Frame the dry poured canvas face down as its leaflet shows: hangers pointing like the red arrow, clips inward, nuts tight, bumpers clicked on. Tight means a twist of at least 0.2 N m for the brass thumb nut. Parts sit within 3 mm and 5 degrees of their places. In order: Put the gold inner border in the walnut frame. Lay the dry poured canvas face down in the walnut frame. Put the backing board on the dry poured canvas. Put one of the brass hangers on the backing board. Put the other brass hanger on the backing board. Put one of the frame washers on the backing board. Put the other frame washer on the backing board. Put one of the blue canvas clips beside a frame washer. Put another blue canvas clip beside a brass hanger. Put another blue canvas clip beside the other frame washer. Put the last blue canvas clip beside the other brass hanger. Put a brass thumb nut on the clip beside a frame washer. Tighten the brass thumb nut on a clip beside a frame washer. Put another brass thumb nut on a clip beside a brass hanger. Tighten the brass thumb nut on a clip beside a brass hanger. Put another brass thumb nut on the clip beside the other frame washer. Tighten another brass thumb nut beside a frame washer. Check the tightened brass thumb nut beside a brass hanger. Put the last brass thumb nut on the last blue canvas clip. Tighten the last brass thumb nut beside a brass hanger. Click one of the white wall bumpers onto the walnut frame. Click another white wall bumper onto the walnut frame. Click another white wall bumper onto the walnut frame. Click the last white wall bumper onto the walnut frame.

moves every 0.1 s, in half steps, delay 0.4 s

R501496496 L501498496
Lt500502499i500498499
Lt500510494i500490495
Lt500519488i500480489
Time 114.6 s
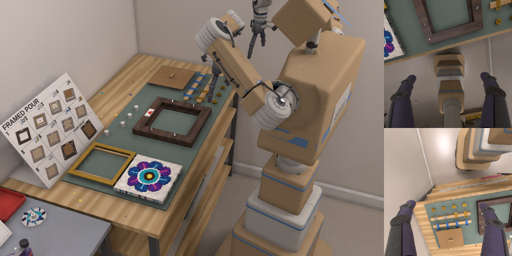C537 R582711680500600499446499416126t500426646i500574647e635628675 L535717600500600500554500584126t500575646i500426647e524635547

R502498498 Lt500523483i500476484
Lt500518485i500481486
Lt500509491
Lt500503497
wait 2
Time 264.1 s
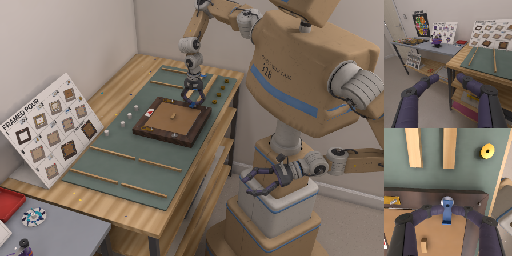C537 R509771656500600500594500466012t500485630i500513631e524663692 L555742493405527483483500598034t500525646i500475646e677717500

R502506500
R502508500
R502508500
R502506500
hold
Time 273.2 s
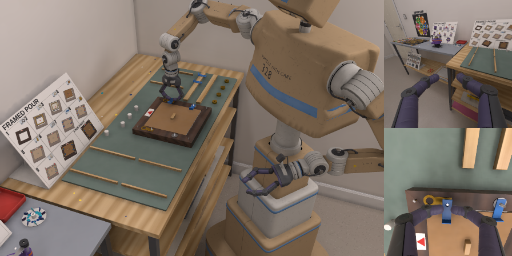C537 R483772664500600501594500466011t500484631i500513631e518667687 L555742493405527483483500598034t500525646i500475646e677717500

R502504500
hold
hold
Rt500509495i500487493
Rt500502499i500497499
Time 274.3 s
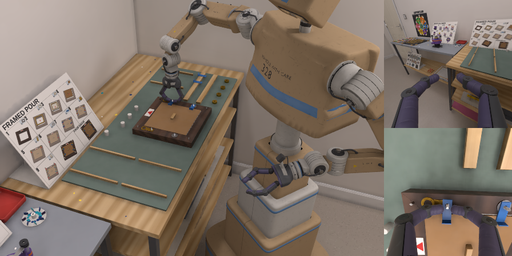C537 R483775665500600500594500466012t500484631i500513631e517668686 L555742493405527483483500598034t500525646i500475646e677717500

R502494500i500501499
R502490500
R502484500t500499500i500502500
R502474500i500501500
R507464505500496500500t500498500i500502500
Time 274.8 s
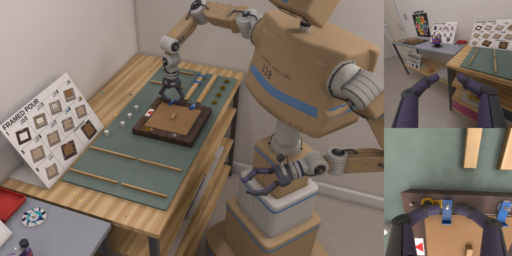C537 R483775665500600501594500466023t500480630i500519631e517668686 L555742493405527483483500598034t500525646i500475646e677717500

R517464521500482498500
R530470547500462498500
R546482576498440500500
R561490598500424500500e566468542
R566496605500418500500e567470537
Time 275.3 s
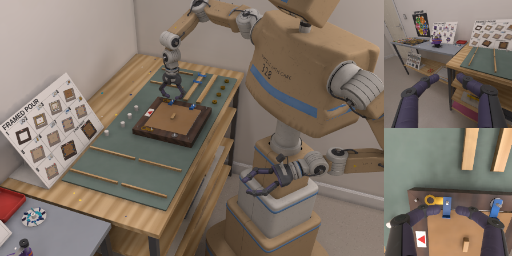C537 R484769666500600501595500469026t500478630i500521630e519666688 L554742493405527483483500598034t500525646i500475646e677717500

R564496603500418500500e561472528
R565496607500416500500e553470522
R565498607500416500500e544472515
R562500604500416500500
R559504596500422500500
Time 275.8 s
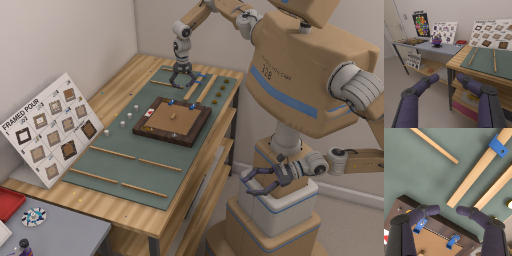C537 R497766688500600500596500529028t500478630i500522630e533658697 L555742493405527483483500598034t500525646i500475646e677718500

R546514574500438500500
R533520552500452500500
R518520527500470502500
R506516509502484502500
R502510500
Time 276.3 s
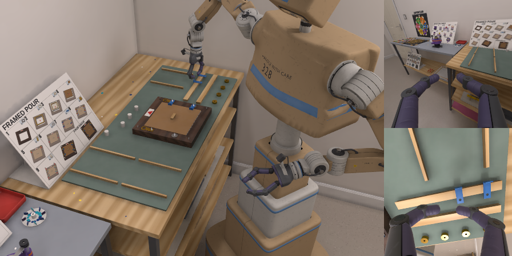C537 R514767715500600500552500586028t500478630i500522630e543651701 L555742493405527483483500598034t500525646i500475646e677717499

R502504498
hold
R500498498500500500500
hold
hold
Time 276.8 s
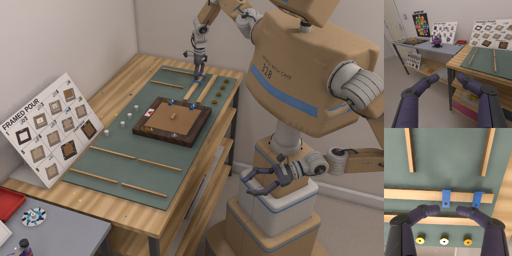C537 R517773721500600500533500594028t500478630i500522630e540654700 L555742493405527483483500598034t500525646i500475646e677717499

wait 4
R501504496
R501514494
R501524494
R503528495
R502524498e476518491
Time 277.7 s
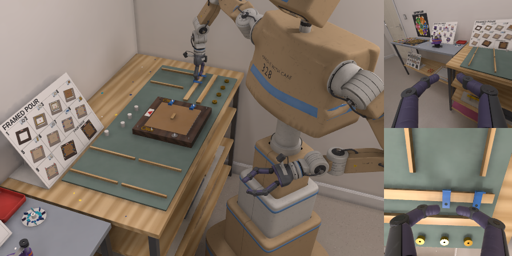C537 R517773721500600500533500594028t500478630i500522630e540654700 L555742493405527483483500598034t500525646i500475646e677717499

R502512498t500506500i500495500e480510492
R502504498
R502498498i500495500
Ri500495500
Rt500501501
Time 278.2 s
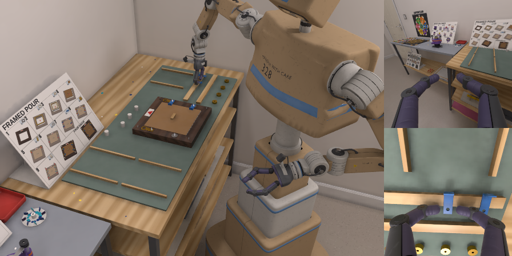C537 R517780720500600500533500594027t500478630i500522630e534659698 L555742493405527483483500598034t500525646i500475646e677717499

Rt500502501i500496501
Rt500503501i500496501
Rt500503500i500495500
Rt500501499i500496498
Rt500502498i500495497
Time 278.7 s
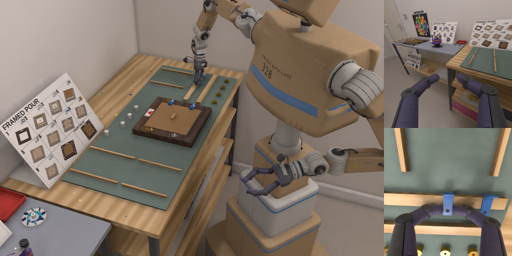C537 R517780720500600500533500594014t500484630i500515630e534659697 L555742493405527483483500598034t500525646i500475646e677717500

R502496498500502500500t500504498i500494497
R501472494500508500500
R499446486500514500500t500504498i500494497
R492436451500528500500
R482444414500540500500t500505497i500492496
R475464391500544500500
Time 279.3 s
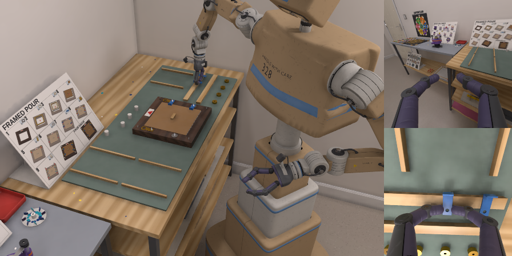C537 R517780720500600500534500594012t500484630i500513630e534659698 L555742493405527483483500598034t500525646i500475646e677717500

R473484379500546500500t500506497i500490495
R473496377498546498500
R475498377498546498500t500507496i500488494
R475498377500546500500
R475496377500546500500t500509495i500487493
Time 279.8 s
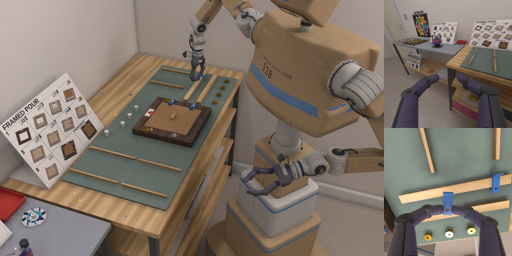C537 R513767701500600501562500579012t500485630i500513631e542650700 L555742493405527483482500598034t500525646i500475646e677717500

R475496379500546500500
R475498379500548500500t500510494i500486492
R475498379500548500500i500485491
R475498379500546500500
R475498377500546500500t500511493i500483490
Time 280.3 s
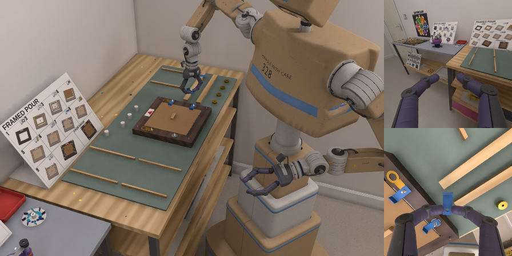C537 R505767668500600500589500546012t500485631i500513631e529659695 L555742493405527483482500598034t500525646i500475646e677717500

R477498378500548500500
R477496378500548500500t500512492i500482489
R476498384500544500500e441530402
R481500400500538500500t500513491i500481488e453520410
R487502425500530502500e467506429
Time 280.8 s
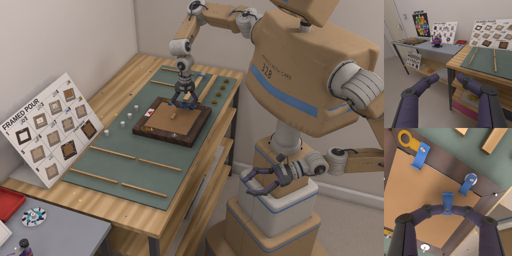C537 R499767639500600500600500509012t500485631i500513631e513670682 L555742493405527483482500598034t500525646i500475646e677717500

R494504450500520502500t500514491i500480487e479502449
R496506472498512500500e490502469
R499504486498506500500
R499502494
R502500500500502500500
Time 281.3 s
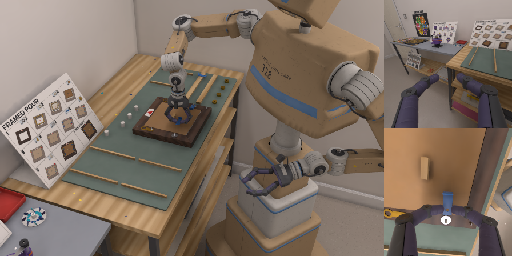C537 R493768611500600500596500472012t500485631i500513631e499677658 L554742493405527483482500598034t500525646i500475646e677717500

hold
R502498500
hold
hold
R499498496
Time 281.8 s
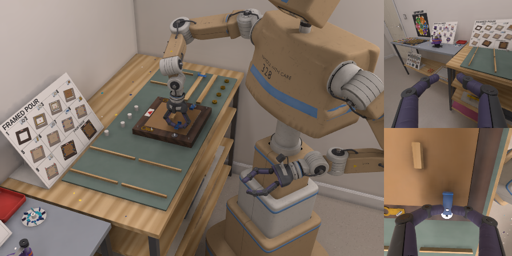C537 R492770607500600500594500466011t500485631i500513631e498677654 L555743493405527483483500598034t500525646i500475646e677717500

R498498492
R498498490
R498498490
R498500490
R500500488
R500500488
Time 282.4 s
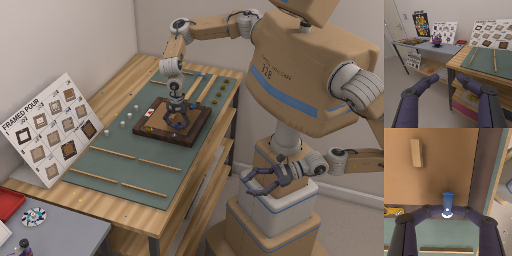C537 R491770606500600500594500466011t500485631i500513631e497677653 L555742493405527483483500598034t500525646i500475646e677717500

R498498490
R498498490
R498500490
R498500492
R501500496
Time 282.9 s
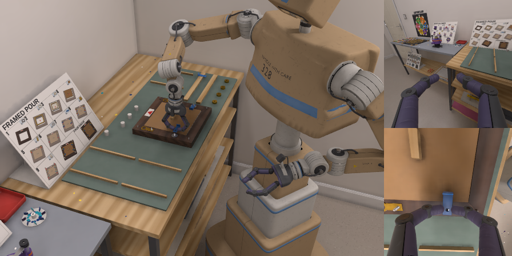C537 R490770603501600500594500466011t500485631i500513631e497678650 L555743493405527483483500598034t500525646i500475646e677717500

R502500498500500502500
R502502500
R502502500
R502502500
R502502500
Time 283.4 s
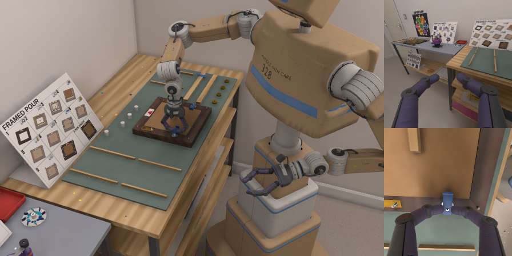C537 R489771601500600500594500466011t500485631i500513631e496679648 L555743493405527483483500598034t500525646i500475646e677717500

R502504500
R502508500
R502508500
R502508502
hold
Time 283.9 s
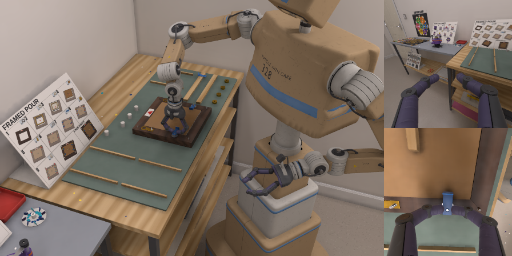C537 R489773601500600500594500466011t500485631i500513631e496679647 L555743493405527483483500598034t500525646i500475646e677717500

hold
Ri500481489
Rt500507496i500490496
Rt500499500i500499500
Rt500497500i500502500
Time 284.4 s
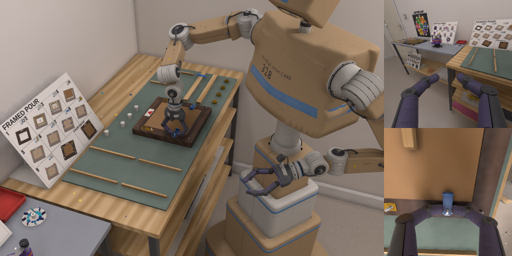C537 R489775601500600500594500466011t500485631i500513631e497681647 L555743493405527483483500598034t500525646i500475646e677717500

Rt500495500i500505500
Rt500495500i500506500
R502496500t500497499
Rt500500499i500502499
Ri500500499
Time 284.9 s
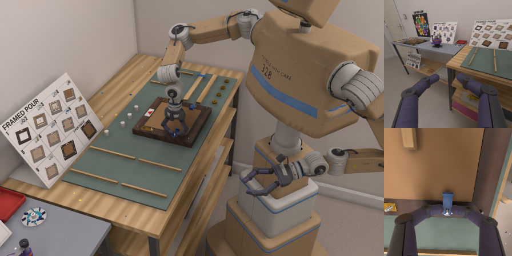C537 R489775601500600500594500466016t500482631i500515631e497681647 L555743493405527483483500598034t500525646i500475646e677717500

R502494500t500499500i500501500
R502490500t500499500i500501500
R500482500t500498500i500503500
R502470502t500499500i500501500
R507464515500494500500t500498500i500502500e497476515
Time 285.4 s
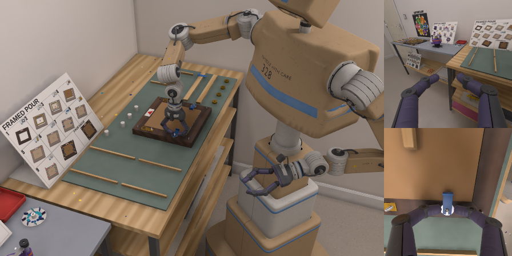C537 R489775601500600500594500466021t500480630i500518631e497680647 L555743493405527483483500598034t500525646i500475646e677717500

R509466535500488500500t500499500i500502500e501470535
R518474570500478498500
R528486605500466498500
R531494622500460500500
R533498630502458500500
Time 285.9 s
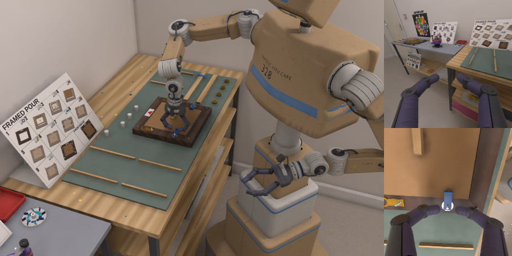C537 R490768603499600500595501469026t500478630i500521631e496677649 L555743493405527483483500598034t500525646i500475646e677717500

R532498626502458500500
R532498624500458500500
R534498626500458498500
R535498630500458498500
R532496624500460500500
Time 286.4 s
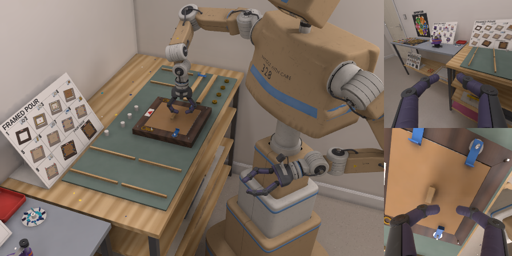C537 R497766632500600500600500501028t500477630i500522631e506671674 L555742493405527483483500598034t500525646i500475646e677717500

R532496628500458502500
R534496626500458500500
R532496626500458500500e569466527
R530498627500458502500
R532498628500456502500
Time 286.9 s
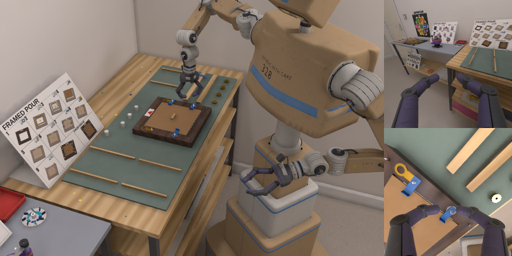C537 R506766669500600500591500542028t500477630i500522631e533658697 L555742493405527483483500598034t500525646i500475646e677718499

R534496628502456500500
R532496626502458500500
R532498624500458500500
R532502624500458502500e492514500
R526508607500464502500e484532499
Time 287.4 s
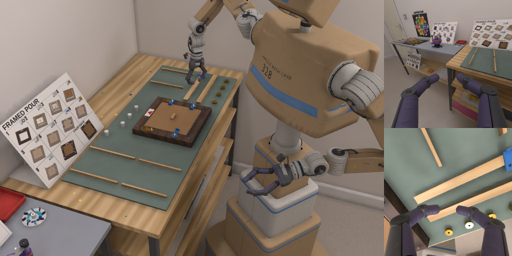C537 R515766704500600500568500573028t500477630i500522631e546650701 L555742493405527483483500598034t500525646i500475646e677718499

R521516581502472502500e479540498
R510520557504480501500e468536492
R502520530504486501500e456530483
R503514505e458520486
R505510495500498500500e469518488
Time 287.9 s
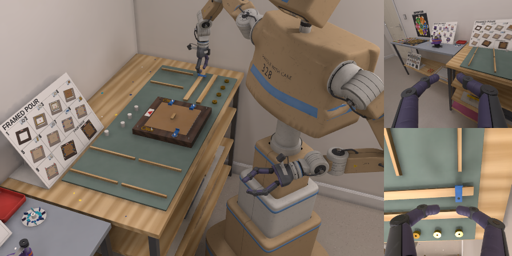C537 R522769734500600499539501592028t500477630i500522631e543655701 L555742493405527483483500598034t500525646i500475646e677718499

Re480510492
R501500496
hold
hold
hold
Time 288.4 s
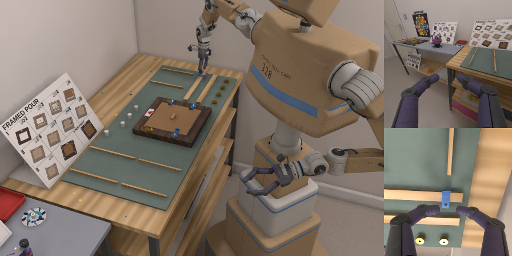C537 R523773738501600500533500595028t500477630i500522631e535660698 L555742493405527483483500598034t500525646i500475646e677717499

R500502498
R501512496
R501524494500502502500
R503530493
R504524491
R503512495500500500500t500506500i500495500
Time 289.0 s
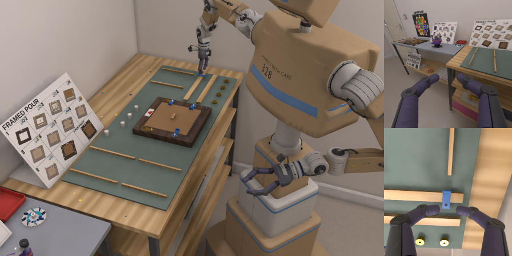C537 R523773738500600500533500594028t500477630i500522631e533662697 L555742493405527483483500598034t500525646i500475646e677717499

R502504498
Ri500495500
Rt500502500i500495500
Rt500502500i500495500
hold
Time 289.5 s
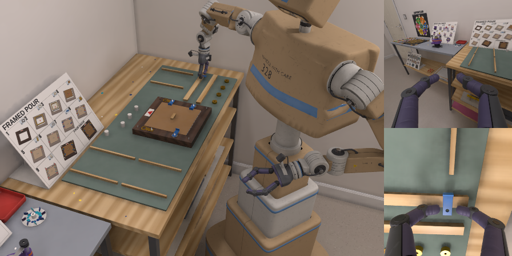C537 R523780737500600500534500594026t500479630i500521631e530672694 L555742493405527483483500598034t500525646i500475646e677717499

Rt500503501i500496501
Rt500499500i500500501
Rt500501499i500496498
hold
R499494496t500503499i500495498
